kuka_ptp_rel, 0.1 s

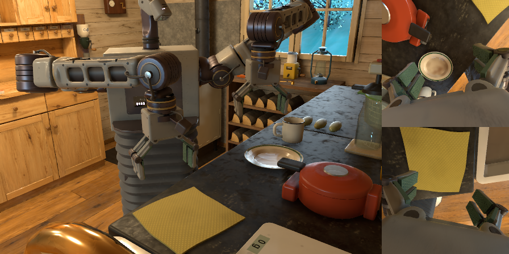R joints 104 14 -93 73 103 -94 40, 616 19 1032, -1 0 -100, 32 -95 0, 112. L joints -16 126 32 116 126 -85 40, 457 296 1106, 0 0 -100, 0 -100 0, 112. Torso joints 278. Camera 1309 8 1383, -94 10 -34, 12 99 -3

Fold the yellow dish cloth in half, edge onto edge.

R: PTP_REL {A1 -1.53, A2 -1.66, A3 -0.38, A4 -1.27, A5 -1.21, A6 1.23, A7 -1.88}
